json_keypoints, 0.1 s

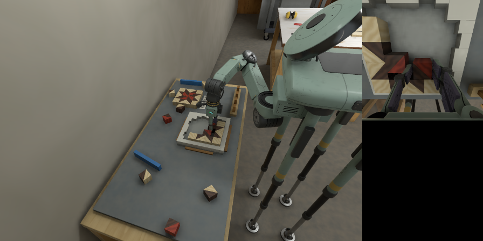R 491 38 918, 0 0 -100, 0 -100 0, 46. Base. Camera 370 783 1647, 27 -68 -68, -95 -31 -7
{"arm": {"points": [490.9, 37.9, 1037.5, 491.1, 70.8, 917.5, 490.9, 4.7, 917.6]}, "base": [0.0, 0.0, 0.000]}

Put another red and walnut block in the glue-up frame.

{"arm": {"points": [491.1, 38.0, 1043.0, 491.1, 75.8, 923.0, 490.9, -0.3, 923.1]}}
